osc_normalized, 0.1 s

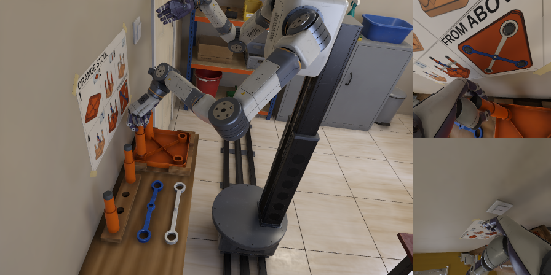R 505 -67 545, -3 99 14, 90 8 -43, 96, tips 15 -12 123, 21 106 124, 4 106 125, -13 107 122, -28 104 102. L 577 223 186, -1 1 -100, -82 -57 0, 19, tips 16 -30 124, 24 -64 125, 5 -64 125, -10 -40 58, -21 -40 53. Base. Camera 347 1073 839, -2 -78 -62, -99 -5 10

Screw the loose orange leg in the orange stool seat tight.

[0.000, 0.000, 0.000, 0.000, 0.000, 0.000, -1.00, 0.000, 0.000, 0.000, 0.000, 0.000, 0.000, 0.000, 0.000, 0.000, 0.000, 0.000, 0.000, 0.000, 0.000, 0.000, 0.000, 0.000, 0.000, 0.001, -0.002, -0.334, 0.91, 0.000, 0.000, 0.000, 0.000, 0.000, 0.000, 0.001, -0.008, 0.000, -0.003, -0.005, -0.006, 0.000, 0.000, 0.000, 0.000, 0.000, 0.000]
